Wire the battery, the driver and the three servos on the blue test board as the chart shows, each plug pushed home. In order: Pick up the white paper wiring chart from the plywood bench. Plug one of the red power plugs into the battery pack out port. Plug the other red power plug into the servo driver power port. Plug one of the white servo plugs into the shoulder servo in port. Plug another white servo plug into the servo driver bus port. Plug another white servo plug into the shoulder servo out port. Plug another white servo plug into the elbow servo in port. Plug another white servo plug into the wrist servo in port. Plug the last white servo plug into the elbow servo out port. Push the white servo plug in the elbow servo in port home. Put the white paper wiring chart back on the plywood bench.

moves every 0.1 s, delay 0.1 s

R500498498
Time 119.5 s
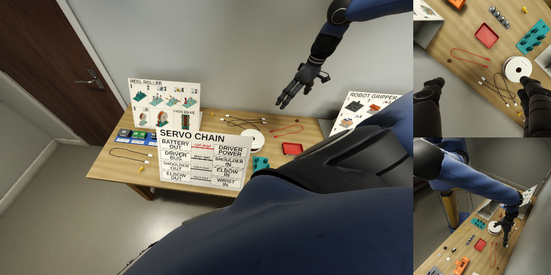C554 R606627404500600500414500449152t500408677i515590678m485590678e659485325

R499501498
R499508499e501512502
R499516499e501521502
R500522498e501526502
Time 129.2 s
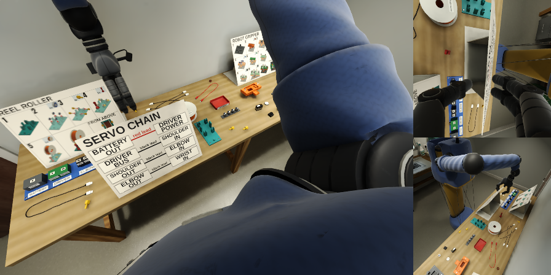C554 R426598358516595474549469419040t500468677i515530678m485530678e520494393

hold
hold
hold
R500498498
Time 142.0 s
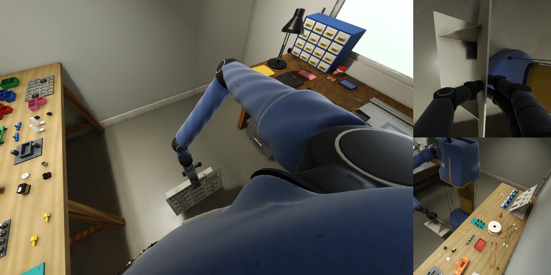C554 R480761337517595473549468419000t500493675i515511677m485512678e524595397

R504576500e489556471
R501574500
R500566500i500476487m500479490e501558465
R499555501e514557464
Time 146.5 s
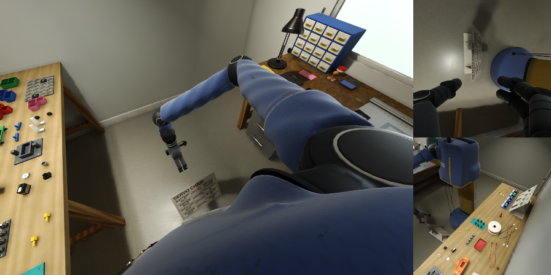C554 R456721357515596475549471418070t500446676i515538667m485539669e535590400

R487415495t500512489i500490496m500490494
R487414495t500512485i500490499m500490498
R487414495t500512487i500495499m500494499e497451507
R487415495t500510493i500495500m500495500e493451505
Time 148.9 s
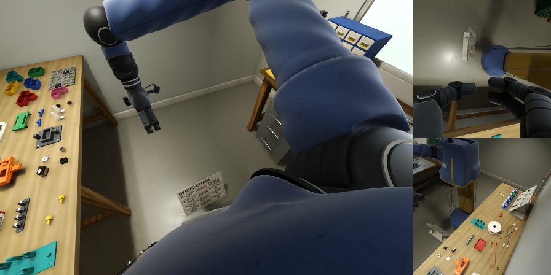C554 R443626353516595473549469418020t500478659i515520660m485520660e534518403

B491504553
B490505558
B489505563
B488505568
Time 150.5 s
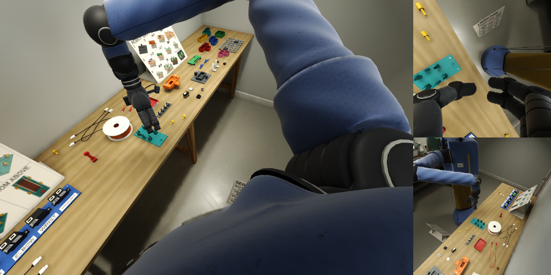C554 R443626353516595473549469419020t500478659i515520660m485520660e537518402

B487505576
B488505573
B488505570
B489505565
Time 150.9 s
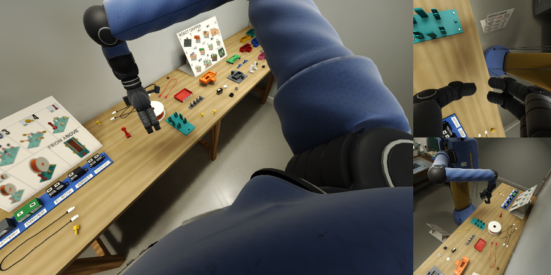C554 R443626353516595473549469418020t500478659i515520660m485520660e536518403

B490505561
B490504556
B491503550
B493503544
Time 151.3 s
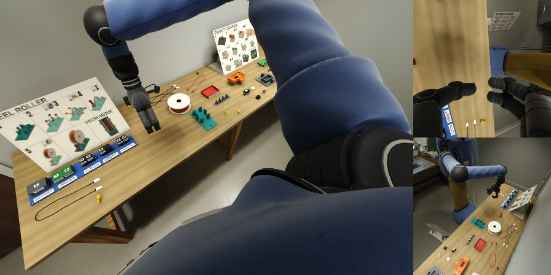C554 R443626353516595473549469418020t500478659i515520660m485520660e535518403

B494503538
B494503532
B496502524
B497501517
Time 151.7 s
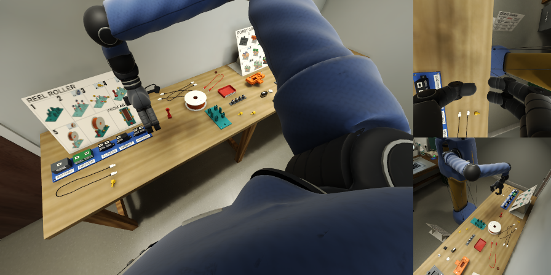C554 R443626353516595473549469418020t500478659i515520660m485520660e533518403

B498501511
hold
hold
R501499500
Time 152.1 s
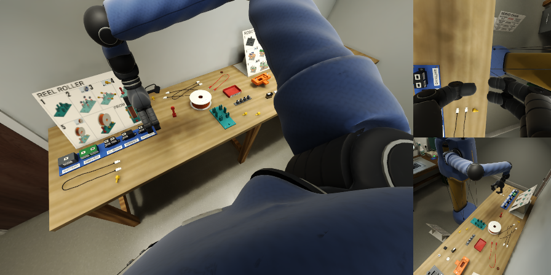C554 R443626353516595473549469418020t500478659i515520660m485520660e531518403

R506501510500499500500e508486498
R513503522501498501500e512469493
R521504537502496503500e521456489
R528506549502494504500e529467492
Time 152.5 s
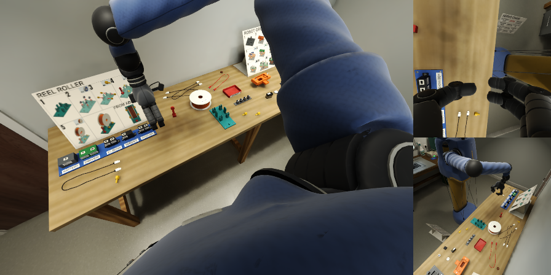C554 R447627360516595474551470419020t500478659i515520660m485520660e534511401

R532507555502493504500e534485497
R532508554502493504500
R532508554503493504500
R532508554503492504500
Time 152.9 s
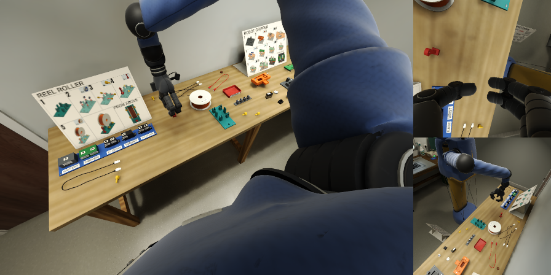C554 R460631384512597477561474425020t500478659i515520660m485520660e547502399

R531508553503492503500e530511502
R531508553504493503500e526511501
R531508554504493503500e524508500
R531507553504492503500e521505499
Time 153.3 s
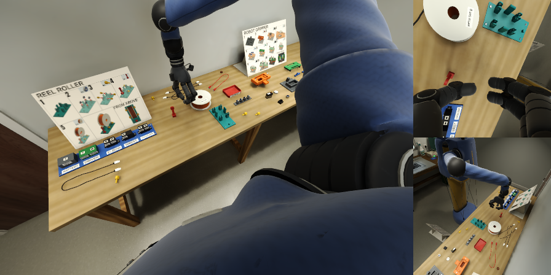C554 R473635408509598481570480431020t500478659i515520660m485520660e561506400

R531507553504492503500e516507500
R531508553504493503500e515508500
R531508553504493503500
R531508554504492502500e515520503
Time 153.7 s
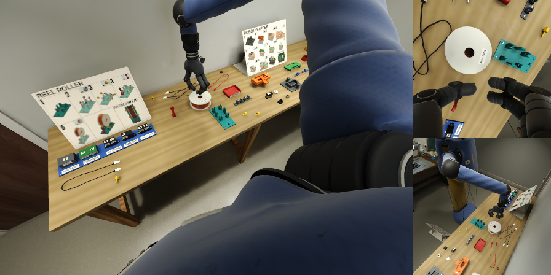C554 R486640432506599486578487439020t500478659i515520660m485520660e569508399

R531508553504492502500e512523504
R532508553504493502500e507517503
R530507553504493503500e506521504
R530508552504493502500e504525505
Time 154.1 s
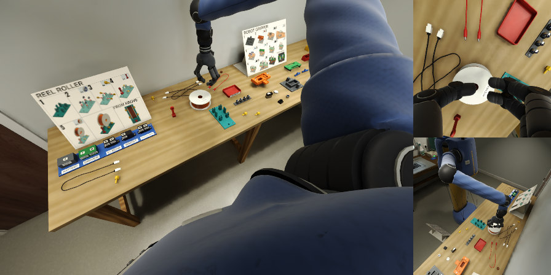C554 R499644456503599490585492448020t500478659i515520660m485520660e575514400

R531514551504493502500e499526506
R528519548505493502500e494527507
R519524534504494501500e496532506
R511524519503496501500e498531505
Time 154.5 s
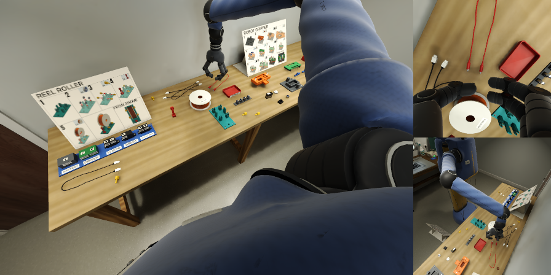C554 R511651478500600494590497457020t500478659i515520660m485520660e575524402

R504518507
R501511500
R499504498
hold
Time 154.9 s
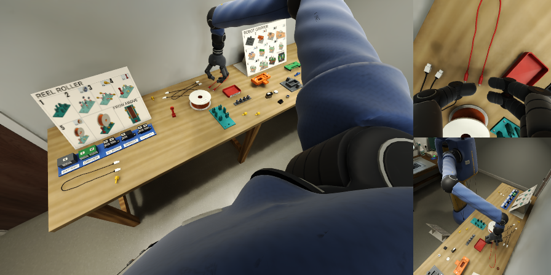C554 R513659482500600495591499459020t500478659i515520660m485520660e575531403

hold
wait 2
R499498498
R497497498
hold
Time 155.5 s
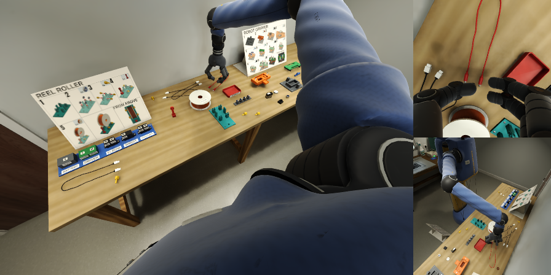C554 R513659482499600496591499459020t500478659i515520660m485520660e576532403

hold
hold
R499515499502502503500
R498531499504505505500
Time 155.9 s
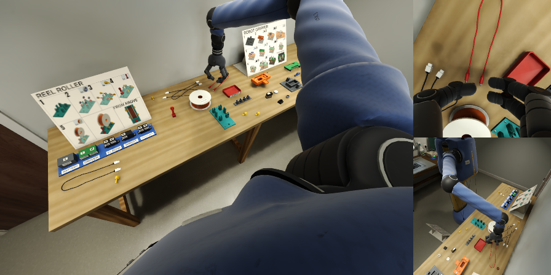C554 R512659482499600496591499459020t500478659i515520660m485520660e575532403

R500535499503504504500
R499528500
R498520499
R499510498
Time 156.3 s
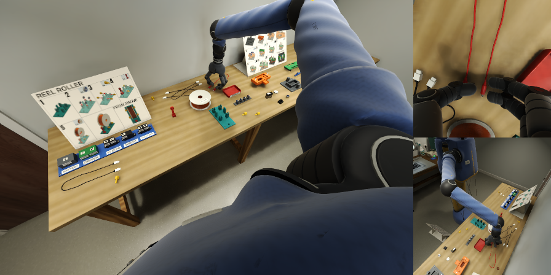C554 R511672482494600499589504455020t500478659i515520660m485521660e578540403

hold
R501502498
hold
hold
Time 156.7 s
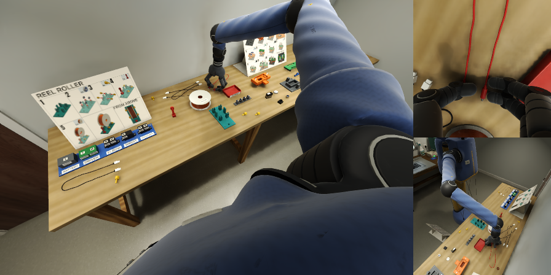C554 R511675483494600500589505455019t500478658i515520660m485520660e579542404

hold
R503500498
R505499497t500503501i500496500m500496500
R504498498t500505501m500495500
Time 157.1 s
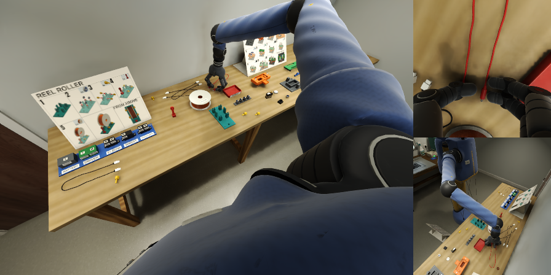C554 R512675483494600500589506455019t500479658i515520660m485520660e579542403

R501498498i500495501m500495500
R500498498t500504500i500495500m500495500
Rt500503500i500495500m500495500
Rt500503500i500495500m500495500
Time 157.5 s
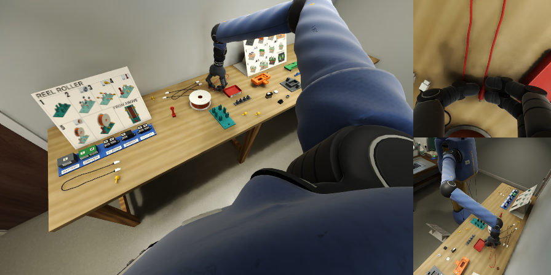C554 R513675482494600500589505455008t500484659i515515660m485515660e580542403

Rt500504500i500495500m500495500
Rt500504500i500495500m500495500
Rt500500499i500500499m500499499
Rt500503498i500498499m500496498
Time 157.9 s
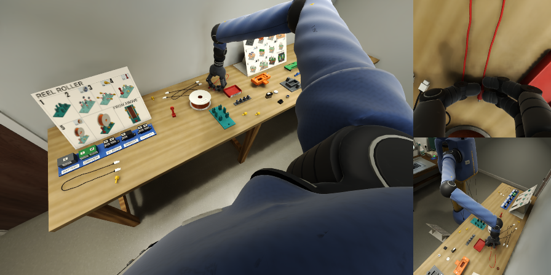C554 R513675482494600499589505455001t500486660i515509660m485511661e580542403

Rt500505497i500497498m500495497
hold
hold
Rm500495498
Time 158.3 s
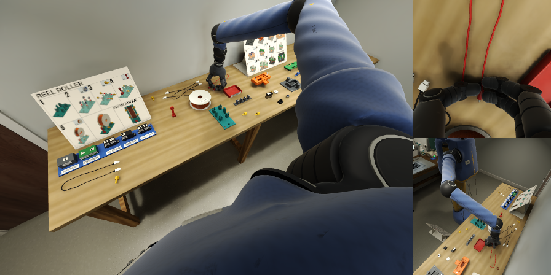C554 R513675482494600499589505455001t500486659i515508659m485511661e580542403

hold
Rt500506496i500497499m500494497
Rt500510494i500494497m500491495
R500497498t500514491i500491495m500488493
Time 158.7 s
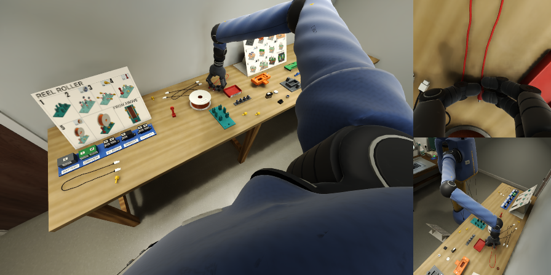C554 R513675482494600499589505455000t500486659i515507659m485511661e579542403

R500492498m500487493
R500487499t500514491i500493496
R499484499
R500484498m500486493
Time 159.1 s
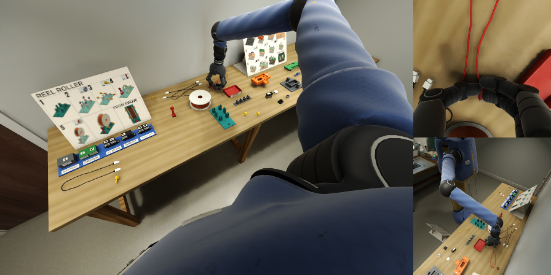C554 R513672482494600500589505455000t500487660i515504658m485511661e580540403

R500487498i500494497
R500492499
R500495499
hold
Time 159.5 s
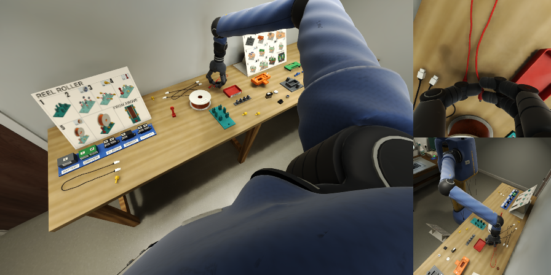C554 R513668482494600500589505455000t500487660i515504658m485511661e581538402

hold
hold
R500485498502500501500
R500469498504500502500
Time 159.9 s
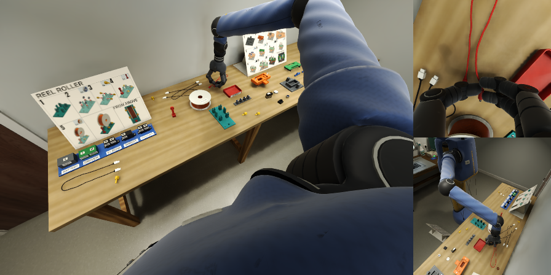C554 R513667482494600500589505455000t500487660i515504658m485511661e581538402

R500452497508501504500e530480489
R498441497511501507500e542478483
R497435497513501508500e545480480
R495436497513500508500
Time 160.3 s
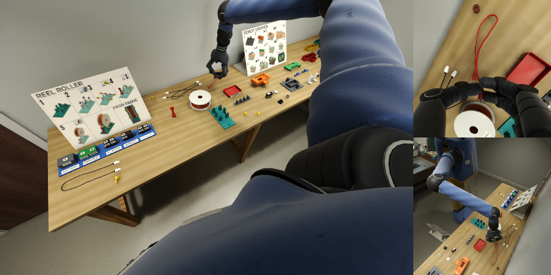C554 R512646482486598513588518456000t500487660i515504658m485511661e596529397

R492437499512500508500
R489438500512501508500
R488437500513501508500e526491484
R488437500513501507500e524490484
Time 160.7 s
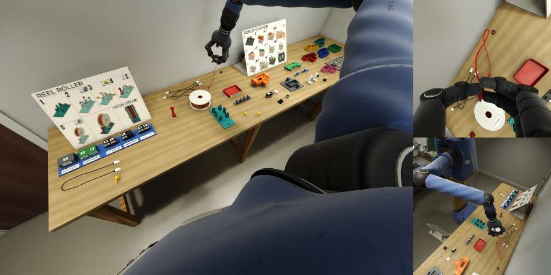C554 R508618483475591532584537460000t500487660i515504658m485511661e612523389

R487437499513500508500e521494486
R488437499513500508500e521497486
R491437498513501508500e521499486
R493437498513501508500e520499486
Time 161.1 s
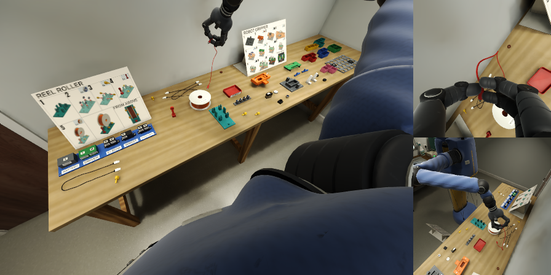C554 R503591484466580549579553468000t500487660i515504658m485511661e622519382

R495437498513501508500e521501485
R497437497514501508500e521504485
R498436496514500508500e521505485
R499438496513500508500e517503487
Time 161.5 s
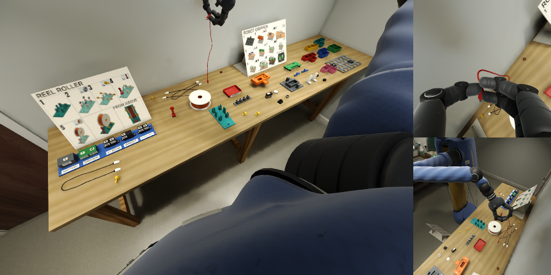C554 R502564483458565564571567479000t500487660i515504658m485511661e631518376

R500444497510501506500e513502490
R499452497508501504500e508499493
R498463498506500503500e505498495
R499472498504500502500
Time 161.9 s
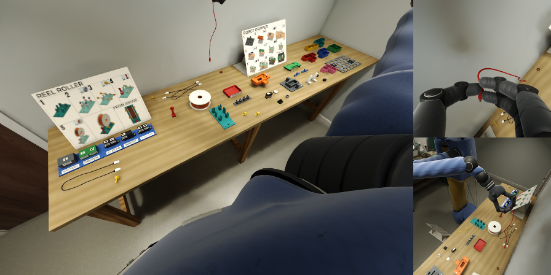C554 R501541483454552572565575488000t500487660i515504658m485511661e635517372

R500484498
R500493498501500501500
hold
hold
